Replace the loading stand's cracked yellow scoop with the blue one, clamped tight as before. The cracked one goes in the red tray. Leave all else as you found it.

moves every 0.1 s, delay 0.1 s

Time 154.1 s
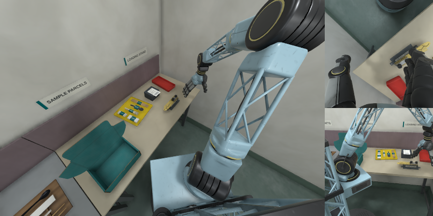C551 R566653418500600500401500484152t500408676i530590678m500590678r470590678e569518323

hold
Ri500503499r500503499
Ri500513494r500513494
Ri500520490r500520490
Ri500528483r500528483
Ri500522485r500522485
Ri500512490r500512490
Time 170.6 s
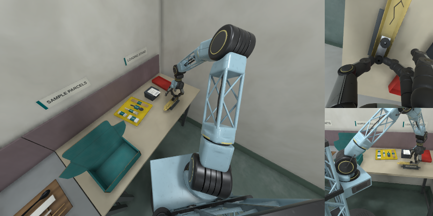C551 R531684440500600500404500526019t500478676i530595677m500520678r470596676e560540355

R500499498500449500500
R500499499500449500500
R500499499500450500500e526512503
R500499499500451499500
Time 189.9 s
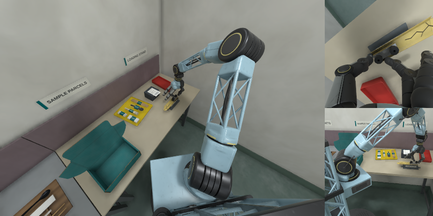C551 R531682440500600500405500468031t500472676i530616664m500526678r470617663e570543356

R500500500500551500500r500502498
R500500500500551500500i500501499
R500500500500551501500i500501499r500501499
R499500499500551501500
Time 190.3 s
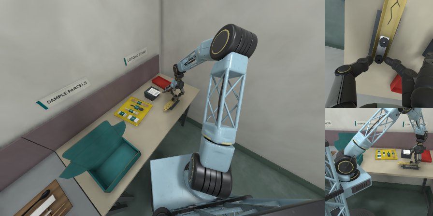C551 R531682440500600500412500548031t500472676i530624658m500526678r470624658e560540355

R500500500500550500500
R500499500499550500500i500502498
R500499500499551500500
R500500500500551500500
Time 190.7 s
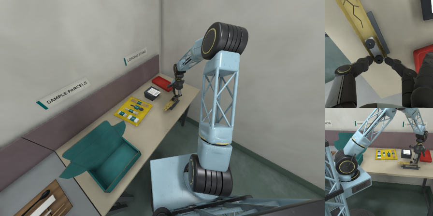C551 R531682440500600500467500594031t500472676i530623659m500526678r470624657e550537354

R499500500500551500500e479498498
R499500499500550500500
R501500499500550500500
R500500500500551500500
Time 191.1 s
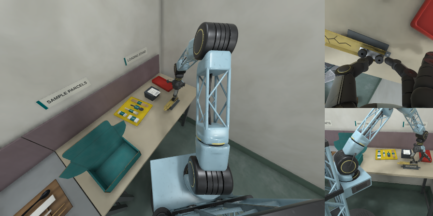C551 R531682440500600500539500592031t500472676i530623659m500526678r470624657e541536353

R499501500500551500500i500503497
R500502500499551500500
R500502500499551500500
R500502500500550500500
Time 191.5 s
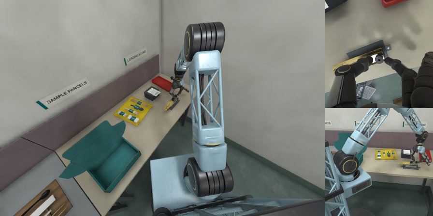C551 R530682440500600500591500542031t500472675i530623659m500526678r470624657e531536352

R500502500500550500500
R500502500500551500500
R500502500500543500500
R500501500500524500500
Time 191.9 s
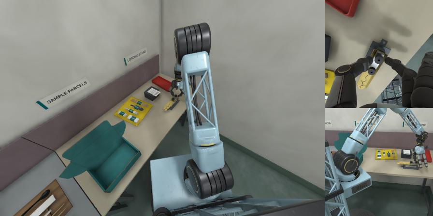C551 R531683440500600500596500471031t500472675i530622659m500526678r470624657e521538352

hold
hold
hold
Rt500502501i500502498m500497500
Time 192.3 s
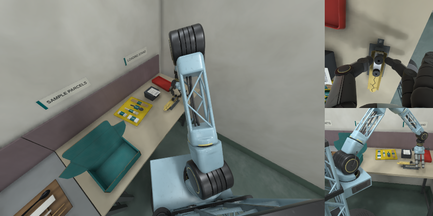C551 R531683440500600500587500451031t500472675i530622659m500526678r470624657e518539352

Rt500504501m500495500
Rt500504500m500495500
R500500499500498500500t500505500m500495500
R500500500500496500500t500506500m500495500
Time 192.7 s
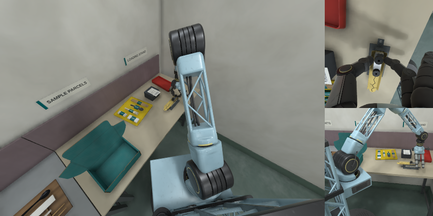C551 R531683440500600500587500451025t500475676i530621660m500523678r470624657e518539352

R500500500500493500500m500499500
R500500500500485500500t500503499m500495498r500499501
R500500500500475499500t500506497i500499500m500489495r500494505e514497501
R501500500500464499500t500508496i500495504m500483494r500493506
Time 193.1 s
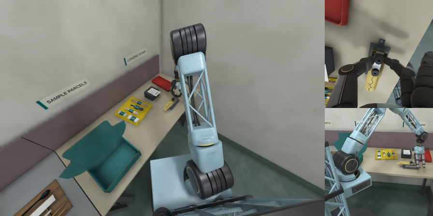C551 R530683440500600500593500462021t500477677i530621660m500522679r470624657e520539352

R500499500500454500500i500492506m500485494r500492506
R500499500500450500500t500509497i500494505m500484495r500492506
R500499500500449500500i500496503m500485495r500492506
R499499500500449500500i500499501r500492505
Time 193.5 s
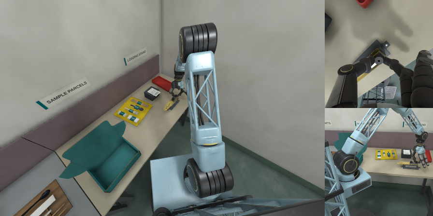C551 R531684440501600500598500521019t500478676i530610669m500520678r470615664e528537353

R500499500500449501500i500498501r500492505
R500499500500449501500r500492505
R499499500500449500500r500492505
R499499500501449500500r500492505
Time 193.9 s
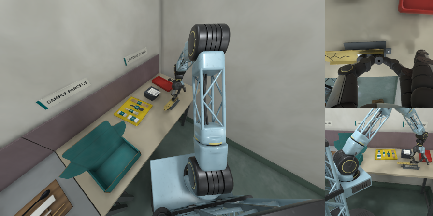C551 R531684440500600500558500581019t500478676i530606672m500520678r470606671e538537353

R499499499500449500500
R499499499500449500500
R499499500500448500500
R499499499500448500500e528505502
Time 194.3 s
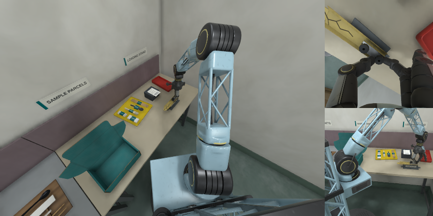C551 R531684440501600500488500599019t500478676i530603673m500520678r470599675e547537354

R499499499500449500500
R499499499500449500500
R499499499499449500500
R499499499499449500500
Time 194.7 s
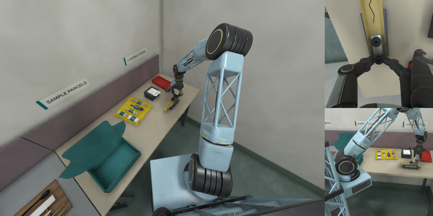C551 R531683440500600501424500565019t500478676i530603673m500520678r470598675e557539355

R499499499500449500500
R500499498500449500500
R500500498500449500500
R500501499500449500500
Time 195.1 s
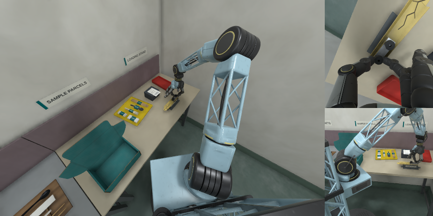C551 R530683440500600500400500497019t500478676i530603673m500520678r470598675e567542356

R500500499500450500500
R500500499500451500500e525514503
R500500500500451500500
R500500500500451500500
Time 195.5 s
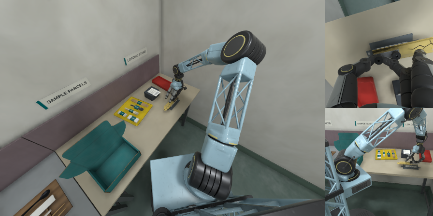C551 R530683440500600500427500432018t500477676i530603673m500519678r470598676e577547357

R500500500500451500500
R500501500500451500500
R501500500500452500500
R500500500500453500500
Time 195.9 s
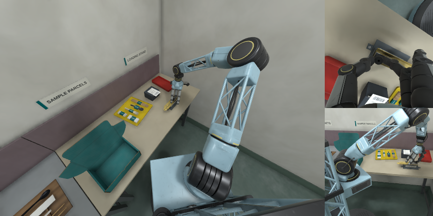C551 R530683440500600500489500401019t500477676i530603673m500519678r470598676e585553358

R500500500500458500500e519515502
R500500500500474500500
R500500500500490500500
hold
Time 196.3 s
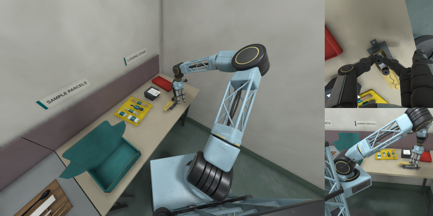C551 R530683440500600500543500410019t500477676i530603673m500519678r470598676e592559359

hold
R500492500500504500500
R500483500500510500500
R500478500500525500500
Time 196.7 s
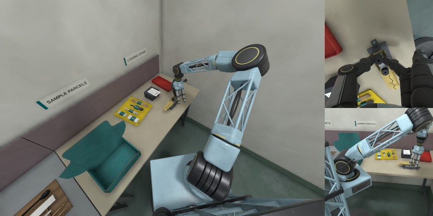C551 R530683440500600500543500410019t500478676i530603673m500519678r470598676e592558359

R502478501500540500500
R506483505500549500500
R512488509500552500500e485485494
R516496513500553500500e487491498
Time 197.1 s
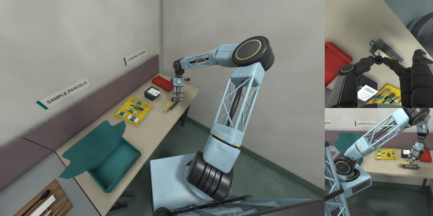C551 R532674441500600500495500400019t500478676i530603673m500519678r470598676e586550355

R517500514500553500500
R516502514500552500500
R517503514500552500500
R517504514500553500500
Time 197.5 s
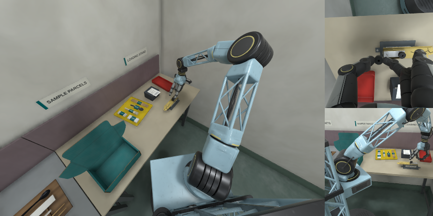C551 R538673446500600500428500431019t500477676i530603673m500519678r470598676e580546355

R518503514500553500500
R517503513500552500500
R517504513500552500500e488502506
R516506513500549500500
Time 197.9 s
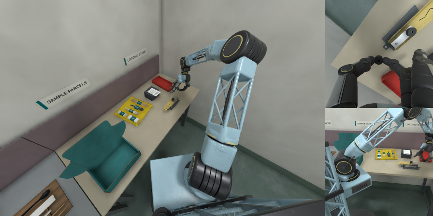C551 R545675452500600500400500500019t500478676i530603673m500519678r470598676e574546357

R516509513500541500500
R515518512500528500500
R513532510500514500500
R509541507
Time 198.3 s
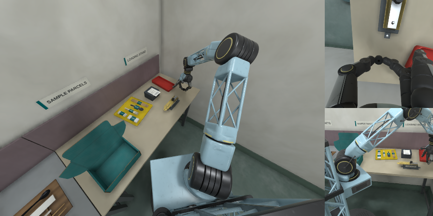C551 R552679457500600500417500555019t500478676i530603673m500519678r470598676e570549360

R504540503
R500532501
R499523500
R500514500
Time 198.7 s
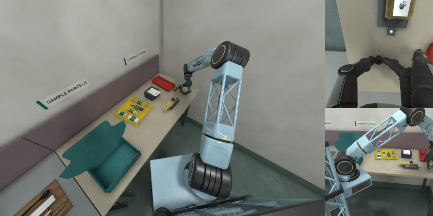C551 R554695459500600499419500558019t500478676i530603673m500519678r470598676e571558367

hold
hold
hold
Rt500505498i500502499m500492497
Rt500499500i500501500m500499500
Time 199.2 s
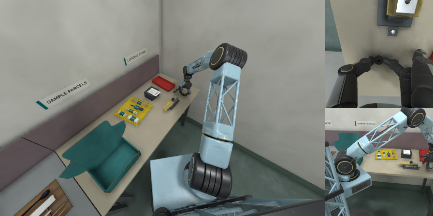C551 R554698459500600500419500558018t500478676i530603673m500520678r470598676e571559368

Rm500501500
Rt500499500
Rt500499500i500499501m500501500
R500498500t500498500i500500501r500502499
R500487500t500494500i500503498m500505499r500505497
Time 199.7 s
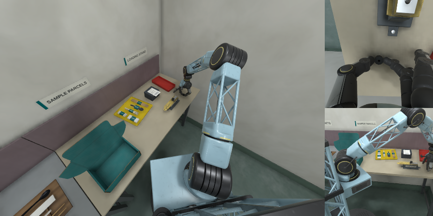C551 R554698459500600500419500558022t500476676i530604673m500522679r470598676e571559368

R500474500t500492500i500511493m500507499r500514491
R500460499500501500500t500495500i500512492m500506500r500515490
R499455498500504500500i500518487m500503500r500516489
R496462496500517500500i500512490r500514490
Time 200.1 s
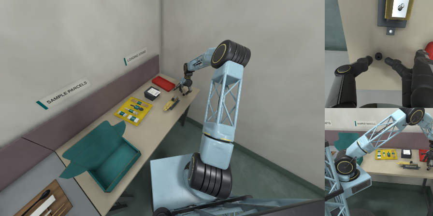C551 R554689459500600500419500558034t500470676i530609670m500528678r470609669e570554364

R493475494500532500500i500510492r500510492e486482489
R490486492499541500500i500506495r500506495
R489491490499545500500
R487493488499546500500r500504496
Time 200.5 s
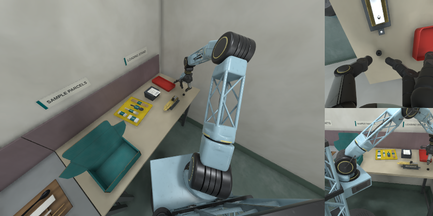C551 R552677457500600500447500585035t500470676i530623658m500528678r470621660e565546359

R486497487500547500500
R487498487500547500500
R487499487500547501500r500504496
R486499487499548501500i500500499
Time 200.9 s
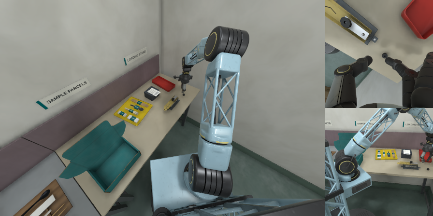C551 R546675452500600500511500599035t500470676i530624657m500528678r470622660e554540356

R487500487499549500500
R486499488500548500500i500501499
R486500487500548500500i500503497
R487499486500548500500i500503497
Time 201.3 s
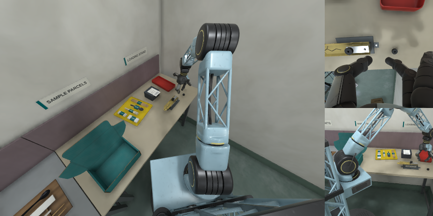C551 R541675446500600500572500569035t500470676i530621661m500528678r470622660e543536353

R486499487499549500500i500505496
R486499487499549500500e476495493
R486500487499548500500i500505496
R487500487500548500500
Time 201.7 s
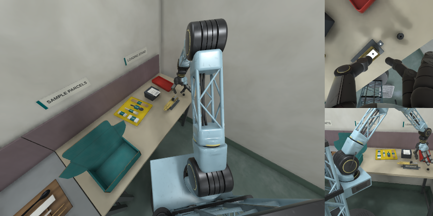C551 R535675441500600500600500506035t500470676i530622659m500528678r470622660e532534349

R486500487500548500500i500501499
R486500487500548500500
R486500487499548500500
R486501487499549500500
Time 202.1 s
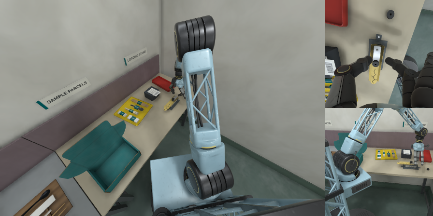C551 R530675436500600500580500440035t500470676i530625657m500528678r470622660e520532345

R487504488499549500500
R488508489500547500500
R492513491500541500500
R495518495500532500500e470515503
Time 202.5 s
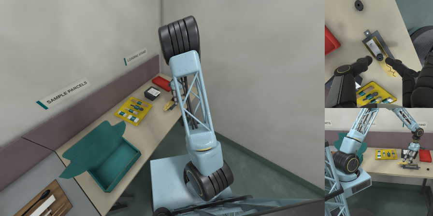C551 R524676430500600500523500403035t500470676i530625657m500528678r470622660e509533342

R499520498499518500500e471519506
R499517500e478517507
R500509500e489509504
hold
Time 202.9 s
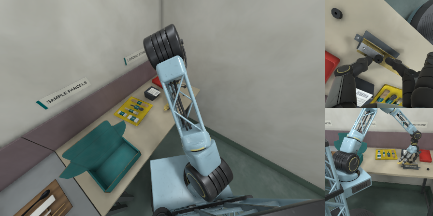C551 R523683429500600500493500400035t500470676i530625657m500528678r470622660e498539344

R500500499500500500500
hold
Rt500502500m500498500r500503497
Rt500505500m500495500
R500500500500499500500
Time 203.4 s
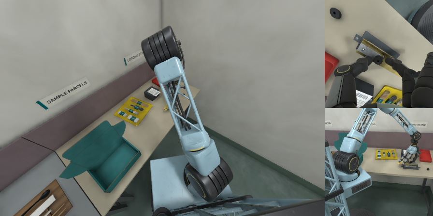C551 R523684429500600500493500400034t500470676i530625657m500527678r470621660e497540344

Rt500505500m500495500
R500500500500498500500t500505500m500495500
R500500500500496500500t500505500m500495500
R500500500500492500500t500499500m500495500
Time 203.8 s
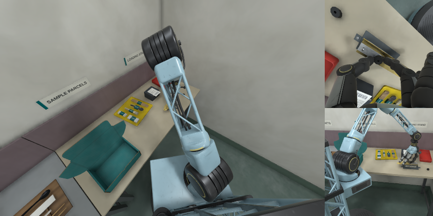C551 R523684429500600500495500400023t500475676i530625657m500521678r470621661e497540344

R500500500500484500500t500501500m500499500
R500500500500474500500t500505499i500498502m500494498r500503497
R500500500500462500500t500510497i500494505m500489496r500499501
R501500500500453500500t500511496i500493506m500485494r500495504
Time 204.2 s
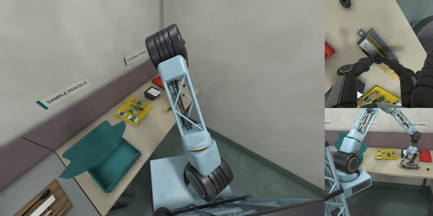C551 R523684429500600500523500403021t500475676i530624658m500520678r470620661e500538344

R501500500500449500500i500492506r500493506
R500500500500448500500t500511496i500492506r500492506
R500499500501448500500i500492506m500485495r500493505
R500499500501448500500t500510497i500492505
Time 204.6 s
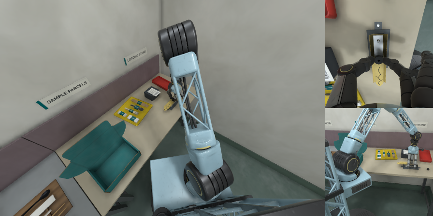C551 R523684429500600500582499443020t500477676i530614665m500520678r470611668e510536345

R500499500500448500500i500492505r500499501
R500499500500448500500i500492505
R500499500500448501500i500492505r500501499
R500499500500448501500i500492504
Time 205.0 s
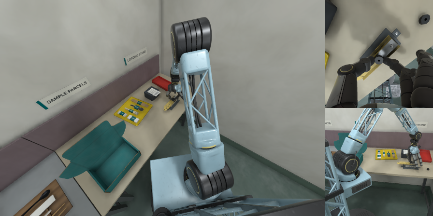C551 R523684429501600500599499515020t500477676i530605671m500520678r470608670e519533346

R500499500500448500500
R500499500501448500500m500484494r500497502
R499499500500448500500i500496502r500496502e528499503
R499499500500448500500
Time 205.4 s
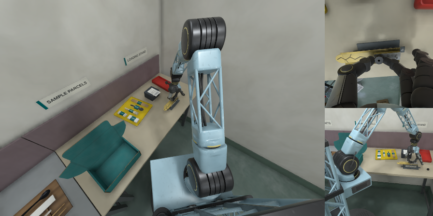C551 R523684429501600500562499578020t500477676i530598675m500520678r470606671e529532347

R499500500500448500500
R499499499500448501500r500496502
R499499499500448500500
R499499499500448500500r500495502
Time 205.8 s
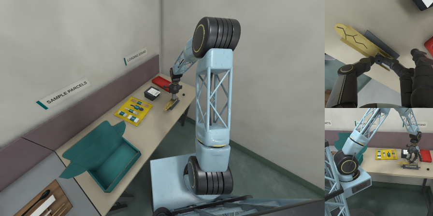C551 R523684429500600500492500600020t500477676i530595676m500520678r470602673e540532349

R499499499500448500500
R500500499499448500500r500497501
R499499499499449500500r500496501
R499499499500449500500
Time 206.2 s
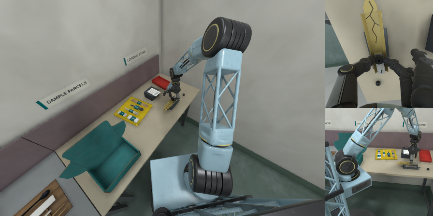C551 R523684429500600500426500567019t500477676i530595677m500520678r470597675e550534350

R500500499500448500500
R500500499500448500500
R500500499500448500500
R500499498500448500500
